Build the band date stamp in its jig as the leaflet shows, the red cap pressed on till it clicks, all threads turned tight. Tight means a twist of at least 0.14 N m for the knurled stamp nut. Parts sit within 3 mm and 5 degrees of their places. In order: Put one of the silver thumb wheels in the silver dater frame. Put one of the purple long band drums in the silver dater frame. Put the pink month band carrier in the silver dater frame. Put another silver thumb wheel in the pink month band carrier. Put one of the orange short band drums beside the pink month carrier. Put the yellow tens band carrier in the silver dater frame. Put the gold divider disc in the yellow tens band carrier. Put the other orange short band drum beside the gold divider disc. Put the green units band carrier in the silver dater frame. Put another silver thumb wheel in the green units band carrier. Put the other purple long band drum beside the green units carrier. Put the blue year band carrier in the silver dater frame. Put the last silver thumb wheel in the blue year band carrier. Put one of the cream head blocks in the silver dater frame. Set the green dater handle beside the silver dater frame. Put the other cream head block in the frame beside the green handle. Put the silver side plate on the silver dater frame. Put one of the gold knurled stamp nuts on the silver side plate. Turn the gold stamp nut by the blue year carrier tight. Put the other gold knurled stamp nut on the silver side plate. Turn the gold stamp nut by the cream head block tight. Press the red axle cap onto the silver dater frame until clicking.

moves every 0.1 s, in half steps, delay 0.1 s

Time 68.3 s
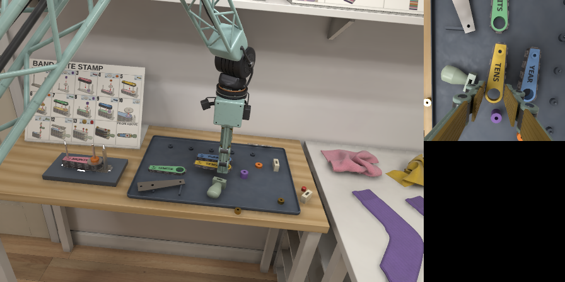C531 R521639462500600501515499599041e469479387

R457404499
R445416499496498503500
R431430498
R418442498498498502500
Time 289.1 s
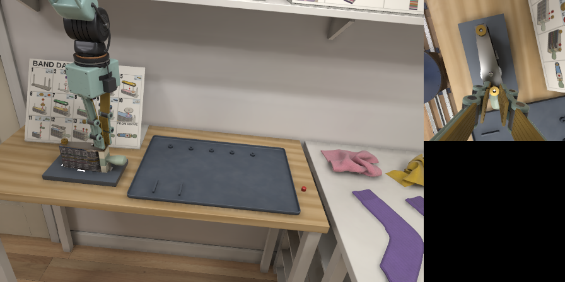C531 R426625459500600500554500584018e415455377

R500502500500580500500
R500502500500580500500
R500502500500578500500
R500502500500572500500
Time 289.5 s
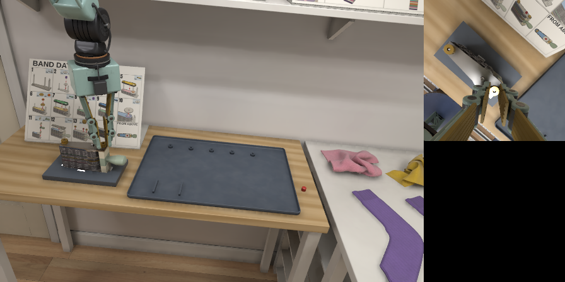C531 R426625459500600500590500545018e415455377

R500502500500546500500
hold
hold
hold
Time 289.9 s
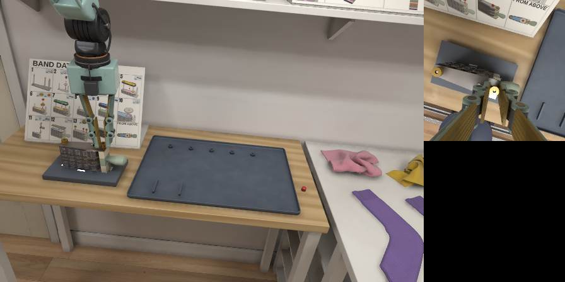C531 R426625459500600500599500511018e415455377

R500502500500498500510
R500502500500498500507
hold
R500500500500492500500
R500498500500466500500
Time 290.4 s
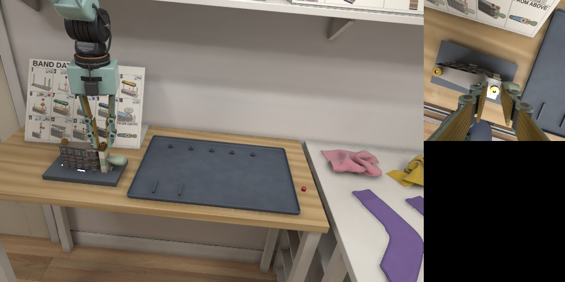C531 R426625459500600500599500512026e415456377

R500500500500436500500
R500500500500422500500
R500500500500420500500
R500500500500422500500
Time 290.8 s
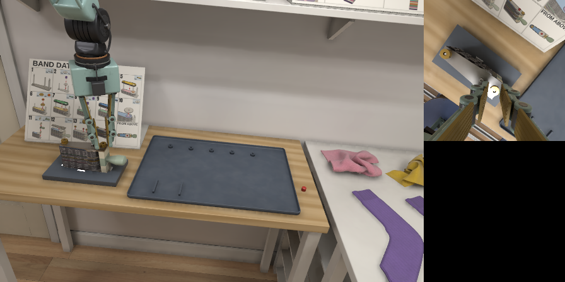C531 R426625459500600500587500549026e415455377

R500500500500422500500
R500500500500420500500
R500498500500420500500
R500500500500422500500
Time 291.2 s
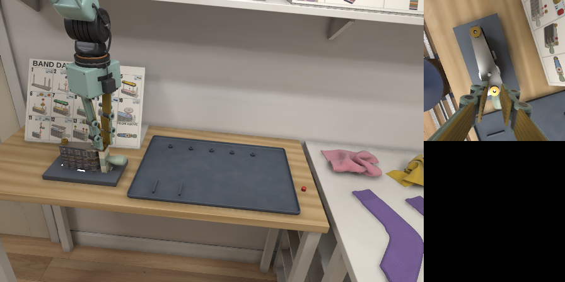C531 R426625459500600500543500590026e415455377

R500500500500422500500
R500500500500420500500
R500500500500420500500
R500500500500420500500
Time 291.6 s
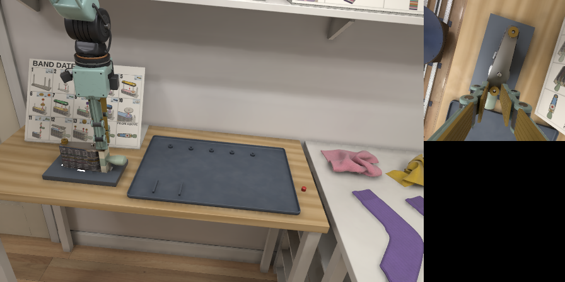C531 R426625459500600500476500597026e415455377

R500500500500422498500
R500500500500422498500
R500500500500420500500
R500500500500420500500
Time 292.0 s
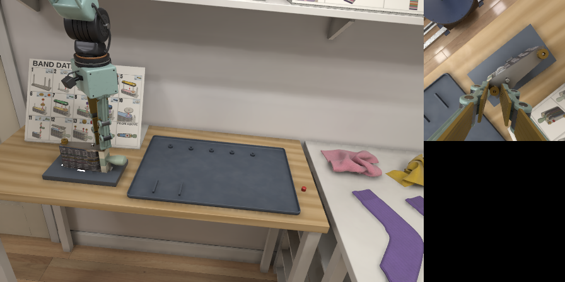C531 R426625459500600500425500566026e415455377

R500500500500420500500
R500500500500420500500
R502500500500422500500
R500500500500422500500
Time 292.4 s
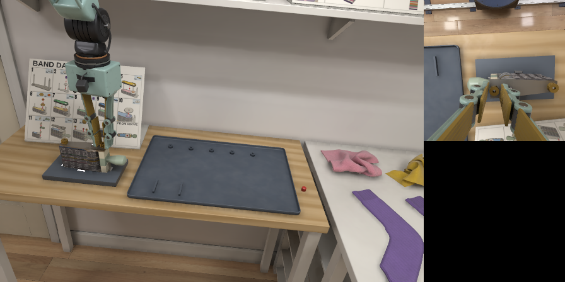C531 R426625459500600500402500519026e415455377

R500500500500420498500
R500500500500420498500
R500500500500422500500
R500500502500422500500
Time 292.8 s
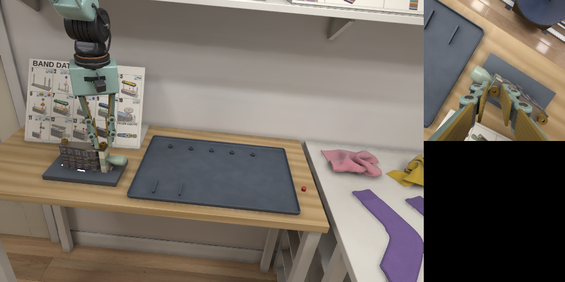C531 R426625459500600500412500453026e415455377

R500500500500420500500
R500500500500420500500
R500500500500422500500
R500500500500422500500
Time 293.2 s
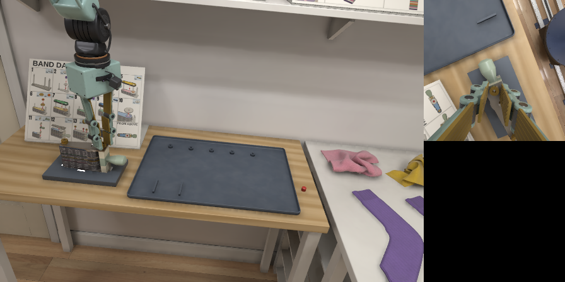C531 R427625459500600500455500411026e415455377

R500500500500420500500
R500500500500420498500
R500500500500422498500
R500500500500422500500
